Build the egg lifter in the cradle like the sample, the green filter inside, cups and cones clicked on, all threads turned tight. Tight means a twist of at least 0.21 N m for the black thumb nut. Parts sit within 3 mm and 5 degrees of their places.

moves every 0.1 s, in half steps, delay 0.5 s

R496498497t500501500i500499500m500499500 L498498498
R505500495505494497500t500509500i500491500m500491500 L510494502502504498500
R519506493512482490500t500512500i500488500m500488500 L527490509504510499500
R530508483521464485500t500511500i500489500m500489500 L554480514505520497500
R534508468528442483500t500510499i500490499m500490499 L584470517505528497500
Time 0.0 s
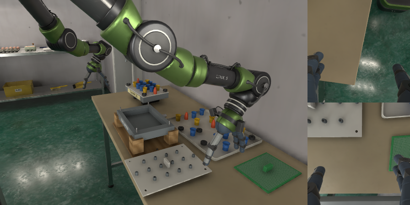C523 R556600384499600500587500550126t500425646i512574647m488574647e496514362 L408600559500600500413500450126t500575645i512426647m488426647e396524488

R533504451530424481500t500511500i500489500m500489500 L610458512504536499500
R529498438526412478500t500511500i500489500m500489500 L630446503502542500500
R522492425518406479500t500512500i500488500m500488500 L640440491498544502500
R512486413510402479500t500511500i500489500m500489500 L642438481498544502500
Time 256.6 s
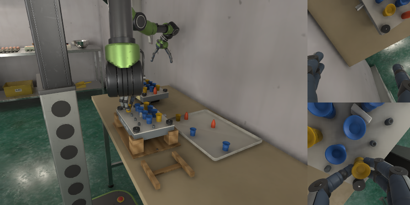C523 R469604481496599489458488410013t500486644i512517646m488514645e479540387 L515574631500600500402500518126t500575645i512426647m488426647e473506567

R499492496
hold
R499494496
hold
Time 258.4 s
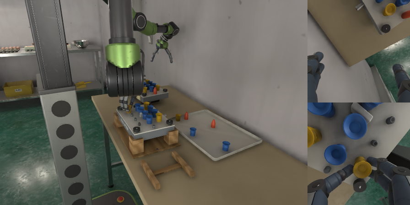C523 R469604481495599489458488410026t500480643i512525647m488521646e479540387 L515575632500600500402499518126t500575645i512426647m488426647e473506567

R640476436502548498500
R651488430502552498500
R655494429500554498500
R657496429500554498500
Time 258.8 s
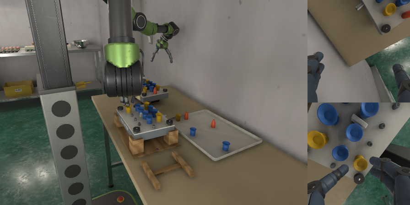C523 R473593480495599489454488412040t500472645i512528647m488529646e477539383 L515575632500600500402499518126t500575645i512426647m488426647e473506567

R657498429501554496500
R657500429501554496500
R659502429499556496500
R660504427499556496500
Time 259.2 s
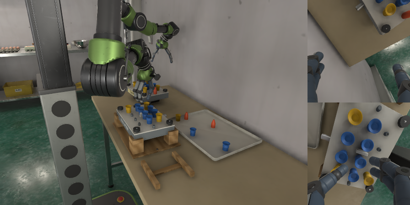C523 R498588469492599492430489430040t500471645i512528647m488528646e461537380 L515574631500600500402499518126t500575645i512426647m488426647e473506567

R660510427499554496500
R658516427501554496500
R655526429499554496500
R653538430498552498500
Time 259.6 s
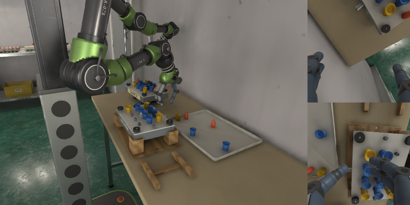C523 R520588460491599495414489450040t500471645i512528647m488528646e450539394 L515574632500600500402500518126t500575645i512426647m488426647e473506567

R648556433498550498500
R639574438498548498500
R615594448499540496500
R589606459499530496500
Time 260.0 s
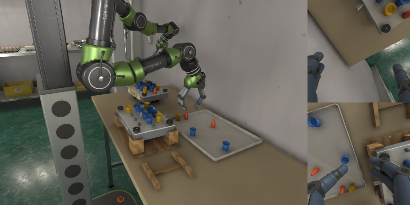C523 R546590449490600498403490479040t500471645i512528647m488528646e459544409 L515575632500600500402500518126t500575645i512426647m488426647e473506567

R556600473501520496500
R529582485
R511554494
hold
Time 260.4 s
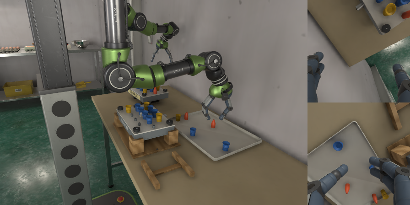C523 R570599439490600500401490506040t500471645i512528647m488528646e476545417 L515575632500600500402500518126t500575645i512426647m488426647e473506567

hold
hold
hold
R498520500
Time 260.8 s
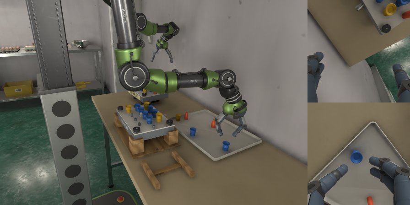C523 R579615435492600502402491517040t500471645i512528647m488528646e483545418 L515574632500600500402499518126t500575645i512426647m488426647e472507567

R498538500
R498552500
R500554500
R500538500
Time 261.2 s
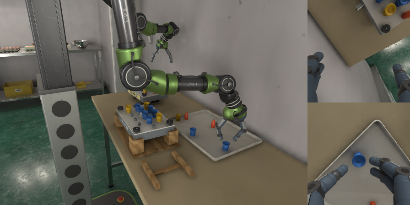C523 R579617435492600502402492518040t500471645i512528647m488528646e483545418 L515575632499600500402499518126t500575645i512426647m488426647e472506567

R498520500498500500500
R498506500
hold
hold
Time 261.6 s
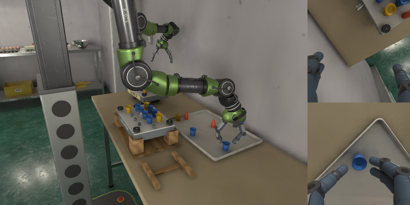C523 R579624435492600502402492518040t500471645i512528647m488528646e485544418 L515574632500600500402499518126t500575645i512426647m488426647e472506567

hold
Rt500504500i500495500m500496500
R498500498500502500500
Rt500504500i500495500m500496500
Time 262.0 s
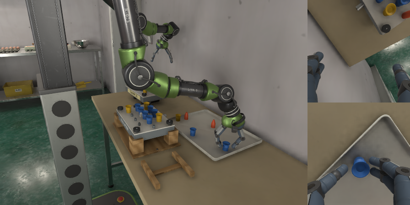C523 R579627435492600501402492518040t500471645i512528647m488528646e486544419 L515575632499600500402499518126t500575645i512426647m488426647e472506567

R498500498500500500500t500504500i500494500m500496500
Rt500504500i500495500m500496500
Rt500504500i500494500m500496500
Rt500504500i500494499m500496500
Rt500504500i500494499m500496500
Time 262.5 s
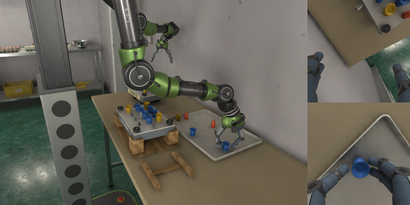C523 R579627435492600501402492519033t500475645i512523647m488525646e486544419 L515575632499600500402499518126t500575645i512426647m488426647e472506567

Rt500504500i500495500m500496500
R498494500t500499500i500501500m500496500
R498474500m500496500
R498448500i500500499m500496500
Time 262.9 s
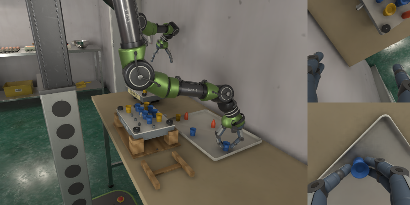C523 R579627435492600501402492518022t500480645i512517647m488520646e486544419 L515574632500600500402499518126t500575645i512426647m488426647e472506567

R492408501500498500500m500496500
R481376505502494500500m500495500
R455358512502484500500t500506498i500496499m500496499
R425358521500474500500t500519492i500486495m500488494
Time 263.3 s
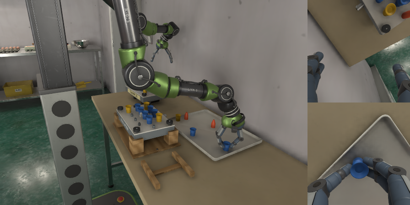C523 R579625435492600501402492518020t500479645i512517647m488516646e485544419 L515575632499600500402499518126t500575645i512426647m488426647e472506567

R390380533500462500500t500530485i500478490m500479489
R364410542500452500500t500531484i500477489m500477488
R344446551500444498500t500529485i500476489m500477488
R334472553503440496500
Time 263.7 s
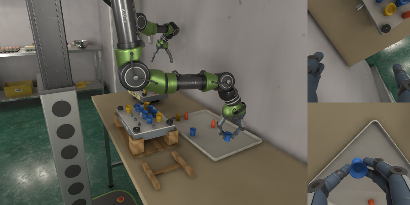C523 R576606437493600501401493513018t500480645i512515646m488513647e480545417 L515575632499600500402499518126t500575645i512426647m488426647e472506567

R330488554503438492500i500476488
R328496554505438493500
R328498554503438496500
R328500554499438504500
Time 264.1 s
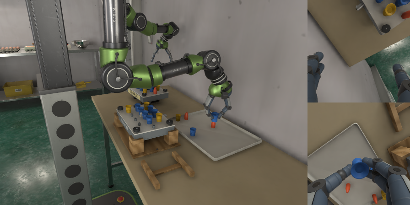C523 R554592444494600499401494487014t500483643i512514646m488513646e463544412 L515575632499600500402499518126t500575645i512426647m488426647e472506567

R328502554496438509500
R330502554496438509500
R332502553497440508500
R336502552499440506500
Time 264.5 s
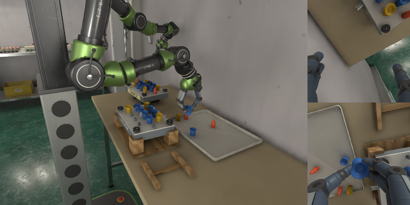C523 R527590453498600498411498454014t500483643i512514646m488513646e444538396 L515574632500600500402499518126t500575645i512426647m488426647e473506567

R343510549499444504500
R347520546502446502500
R377534537502458502500
R416548523502472502500
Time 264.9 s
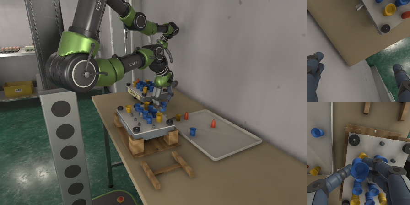C523 R500591461496600494432493427014t500483643i512514646m488513646e452533375 L515574632500600500402499518126t500575645i512426647m488426647e473506567

R455542512
R479528504500494502500t500526487
Rt500521491i500481491m500482492
Rt500518493i500482493m500484493
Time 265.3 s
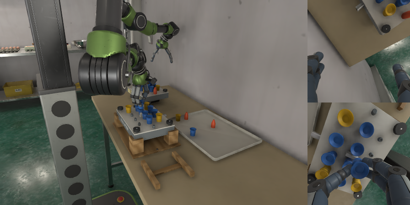C523 R480593468497600493452493412014t500483643i512514646m488513646e475533370 L515574632499600500402499518126t500575645i512426647m488426647e473506567

hold
Rt500519492
R498502498498500500500t500524489i500479490m500480491
R496508497492500499500t500525488i500478490m500479490
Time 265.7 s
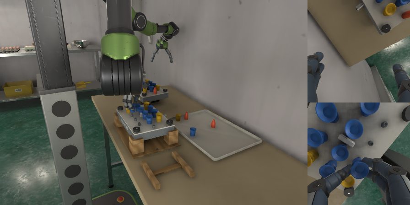C523 R475598470497600493458492410014t500483644i512514646m488513646e480534372 L515575632499600500402499518126t500575645i512426647m488426647e473506567

R494514497487500496500i500478489
R494518497
R496520497
R498522498
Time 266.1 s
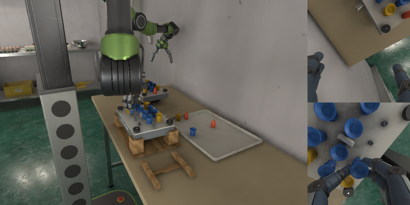C523 R474599469497600492458491410014t500482644i512514646m488512646e480534372 L515575632499600500402499518126t500575645i512426647m488426647e473506567

R498522500
R500524500t500527487i500477489m500478489
R500528500t500530484i500474487m500475487
R500532498t500533481i500471485m500473485
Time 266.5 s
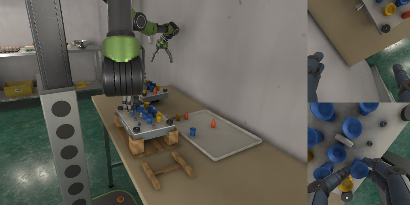C523 R474602469498599487458487410014t500482644i512514645m488512645e480536375 L515575632500600500402499518126t500575645i512426647m488426647e473506567

R498534498t500535478m500472485
hold
R498518498t500533480
R499502496
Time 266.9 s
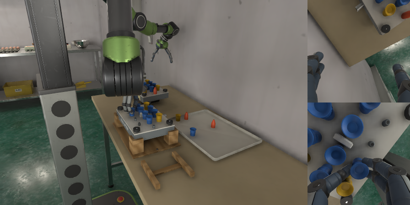C523 R474603469499599487458487410013t500483643i512514645m488512645e480536376 L515574631500600500402500518126t500575645i512426647m488426647e473506567

R499492496
R499492496
hold
Rt500530483i500472487m500474487
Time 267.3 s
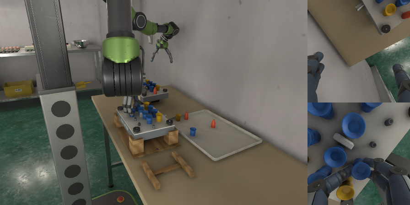C523 R474605470498599487458487410012t500485642i512516645m488512645e480536376 L515574631500600500402499518126t500575645i512426647m488426647e473506567

Rt500533480i500469485m500471484
hold
Rt500529483i500473487m500475487
Rt500513495i500488496m500489496
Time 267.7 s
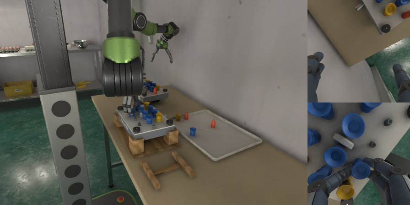C523 R474604469498599486458487410012t500485642i512516645m488512645e480536376 L515575632499600500402499518126t500575645i512426647m488426647e473506567

R498498500t500499500i500501500m500501500
Rt500498500i500502500m500502500
Rt500497500i500503500m500503500
R498500498t500497500i500503500m500503500
R498498498t500490501i500509500m500513500
R498482498t500491502i500510500m500515500
R500458498i500507500m500512500
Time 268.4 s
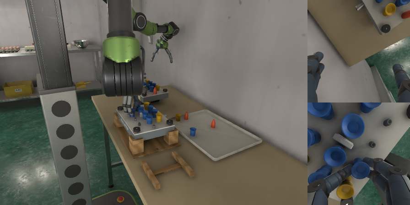C523 R474604469498599487458487410018t500482643i512519646m488515646e480536376 L515574632500600500402499518126t500575645i512426647m488426647e473506567

R515430497500506500500m500505500
R536412494502516500500
R577424492502536500500t500499501m500499500
R618448489502556500500
R649472486502572500500
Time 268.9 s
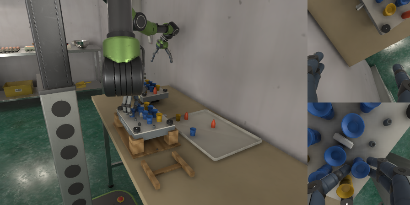C523 R474603469498599487458487410036t500473644i512527647m488526646e480536376 L515574632500600500402499518126t500575645i512426647m488426647e473506567

R663486485504578499500
R669496486505580497500
R672502484503580496500
R672512484503580496500
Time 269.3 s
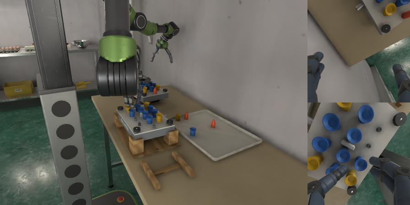C523 R482591469496599488448488416040t500471645i512528647m488529646e472535375 L515574632500600500402499518126t500575645i512426647m488426647e473506567

R668526484503580496500
R657552484503576496500
R645576486501570494500
R618600489501556494500
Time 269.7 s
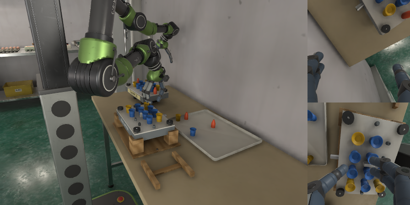C523 R507588468491599493417489445040t500471646i512528647m488528646e457539387 L515574632500600500402500518126t500575645i512426647m488426647e473506567

R587616491501540496500
R552612495501524496500
R527594497500514498500
R511562498
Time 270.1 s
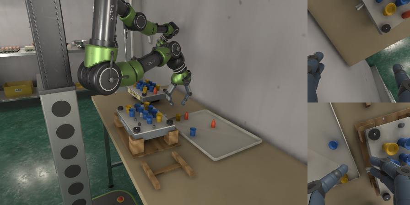C523 R534593466490599499402490485040t500471646i512528647m488528646e462544405 L515575632500600500402500518126t500575645i512426647m488426647e473506567

hold
R500512498500500498500
hold
hold
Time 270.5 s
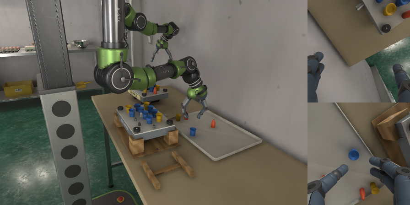C523 R548611465491600501401491507040t500471646i512528647m488528646e468545412 L515575632500600500402499518126t500575645i512426647m488426647e472506567

hold
R498520498
R498540498
R500554498
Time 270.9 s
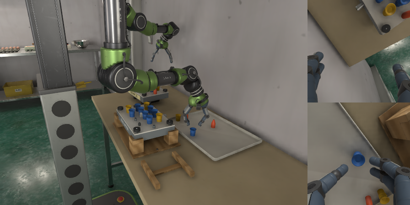C523 R549616465492600501401492509040t500471646i512528647m488528646e469545412 L515575632500600500402499518126t500575645i512426647m488426647e473506567

R500556498
R500540498
R498522498
hold
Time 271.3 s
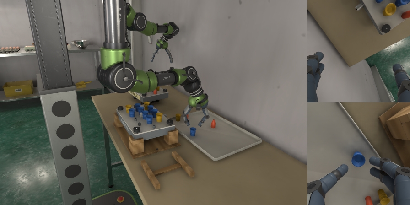C523 R549619465492600501401492509040t500471646i512528647m488528646e469545412 L515575632500600500402499518126t500575645i512426647m488426647e473506567

hold
hold
R498500500500502500500t500505500i500496500m500496500
Ri500495500
